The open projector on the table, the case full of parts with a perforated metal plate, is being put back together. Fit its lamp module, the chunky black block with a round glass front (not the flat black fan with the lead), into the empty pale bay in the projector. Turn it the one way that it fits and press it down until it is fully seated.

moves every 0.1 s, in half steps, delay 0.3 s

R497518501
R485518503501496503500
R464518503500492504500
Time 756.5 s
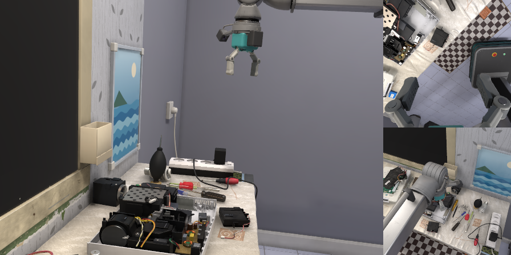C511 R530508470500600500581500559070e553462467

R436518503501486507500
R413518504501478510500
R394516505502472513500
R381516504503470515500
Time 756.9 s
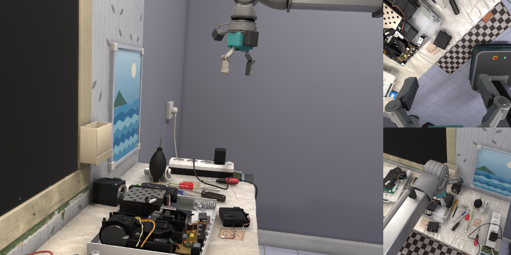C511 R526508470497600501578502562070e550462467

R374514505502470517500
R374514505499468518500
R374514505496468519500
R374512505496468519500
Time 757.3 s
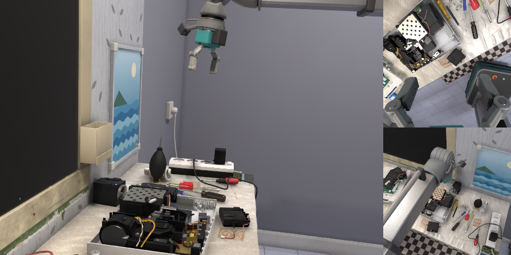C511 R503508472487599501564508577070e534462468

R381512504497470517500
R391514503497472514500
R409514502496476511500
R432516503497482510500
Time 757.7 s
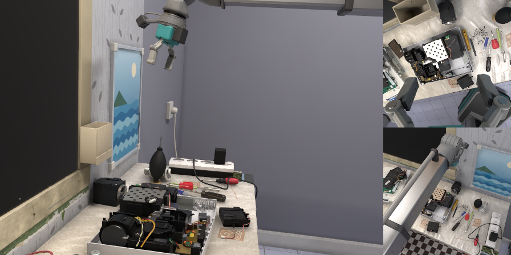C511 R476506473475597495542516589070e513462472

R460516503499490506500
R483518502
R496520500499500502500
R499522502
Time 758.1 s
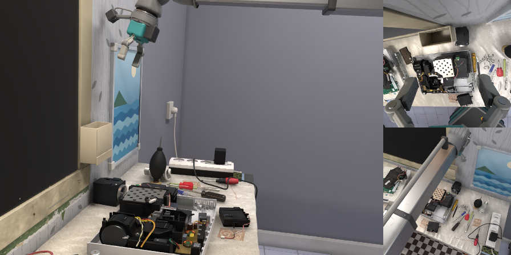C511 R459505474469594488526520594070e497462476

hold
R497524501
R497530501e516508479
R497540501e516518479
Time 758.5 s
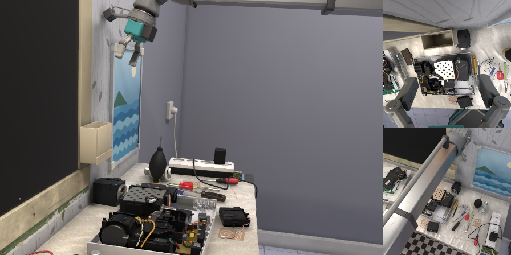C511 R458505474468594488525521594070e496462477

R497550501e516528479
R497560501e516536479
R497566501e516542479
R497574501e513544480
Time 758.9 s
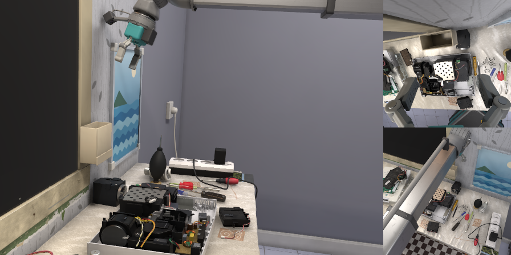C511 R458509474468594488525521594070e496465476

R497580501e510544478
R497580501e512544479
R497578501e513544480
R497578501e515544481
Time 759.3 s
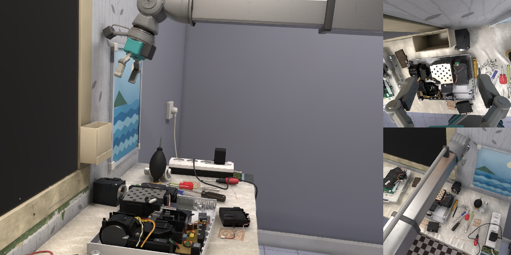C511 R458517474469594488526520595070e496473476

R497578501e515544481
R497578501e515544481
R499578502e515544481
R499576502e515544481
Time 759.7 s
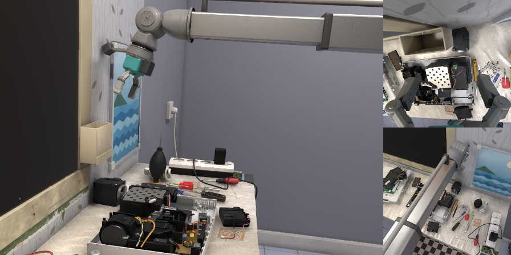C511 R458527474469594488526520595070e495483476

R497576501e515544481
R497576501e513544480
R497580501e513544480
R497578501e512544482
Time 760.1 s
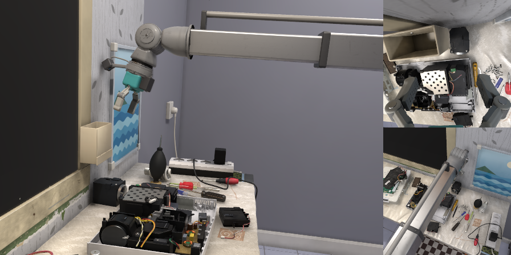C511 R458537474469594488526520595070e495493476

R497578501e515544481
R498578499e515544481
R500578500e514544483
R499578502e514544483
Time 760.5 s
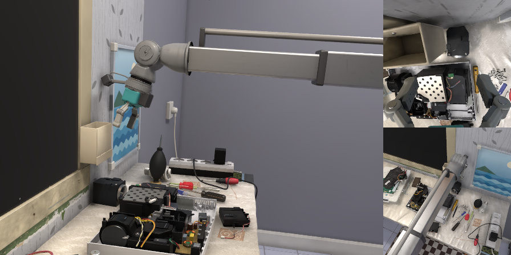C511 R458547474469594488526520595070e495503476

R497578501e513544484
R497578501e512544484
R497578501e512544482
R499574502e513544484
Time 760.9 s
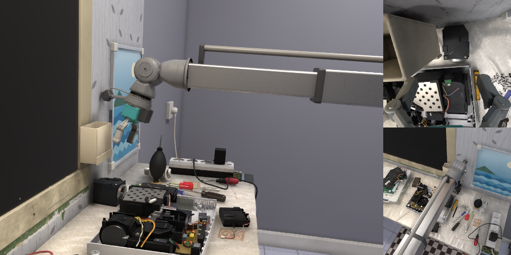C511 R458557474469594488526520595070e496513476

R497566501e518544485
R497556501e518536485
R497542501e515520485
hold
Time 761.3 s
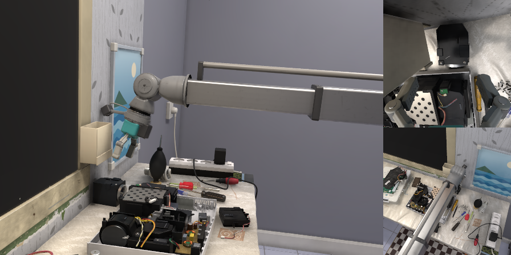C511 R458567474469594488526520595070e496523476

hold
hold
hold
R495522502
